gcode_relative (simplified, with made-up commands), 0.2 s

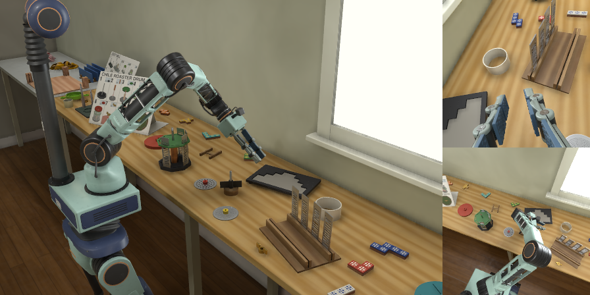R 558 -178 1072, 28 -65 -71, -92 -40 0, 28. Base. Camera -462 -1333 1809, 54 73 -42, 80 -60 -2

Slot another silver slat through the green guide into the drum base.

G91 G1 X2.8 Y-41.8 Z-1.0 A-0.3 B0.2 C-8.4 S28.0
